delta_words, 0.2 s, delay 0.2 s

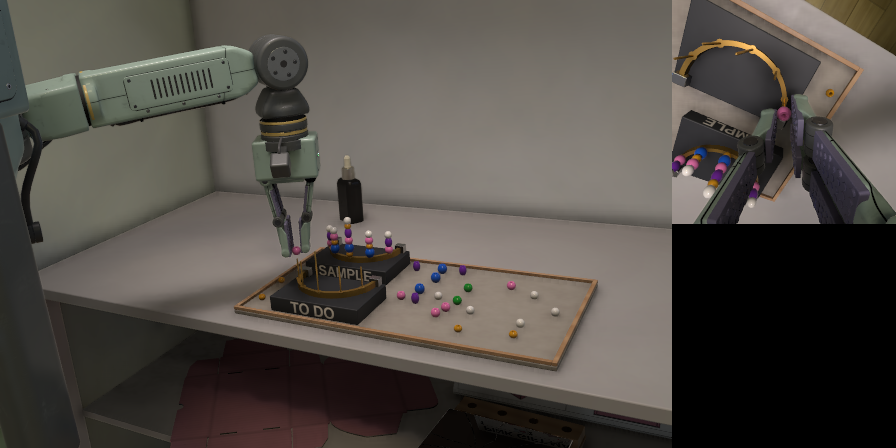R -83 338 957, 0 100 0, -100 0 5, 12. Base. Camera 431, -3 32 95, 100 8 0

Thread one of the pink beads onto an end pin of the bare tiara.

R down 7 away 2 tipaway 0 close 2 B500500500
